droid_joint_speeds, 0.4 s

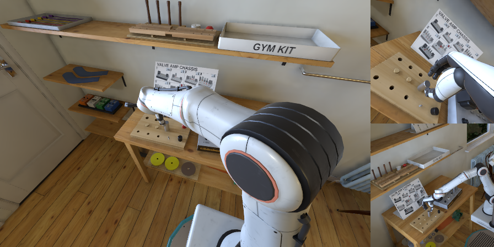R joints -55 16 102 -60 48 65, 501 465 122, 7 0 -100, 99 14 7, 40, tips 21 36 176, 34 98 178, 9 98 178, -14 57 94, -30 55 84. Torso joints 434. Base. Head 19 47. Camera 16 184 680, 64 22 -73, 32 -95 0

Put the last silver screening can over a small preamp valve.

[0.00, 0.02, -0.01, 0.01, 0.00, 0.00, 0.70, 0.000, 0.000, 0.000, 0.000, 0.000, 0.000, 0.000, 0.000, 0.000, 0.000, 0.000, 0.000, 0.000, 0.000, 0.000, 0.000, 0.000, 0.000, 0.000, 0.00, 0.00]
